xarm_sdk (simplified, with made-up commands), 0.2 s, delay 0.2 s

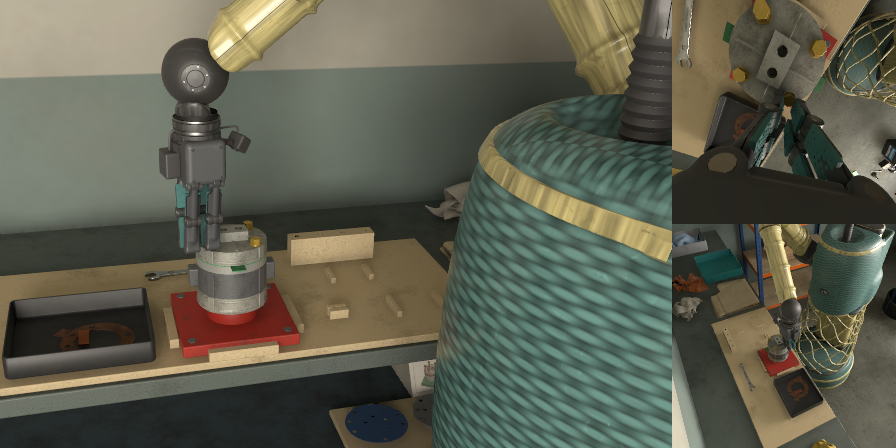R 633 57 179, -1 2 -100, -96 28 1, 12. Base. Camera -247 658 642, 66 -65 -38, -69 -72 3
arm.set_servo_cartesian([633.1, 57.4, 178.6, 179.2, 0.8, -106.1])
arm.set_gripper_position(94)
base.move(0.0, 0.0, 0.0)

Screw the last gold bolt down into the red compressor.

arm.set_servo_cartesian([624.3, 57.8, 178.3, 180.1, 0.7, -82.7])
arm.set_gripper_position(208)
base.move(0.0, 0.1, 0.0)
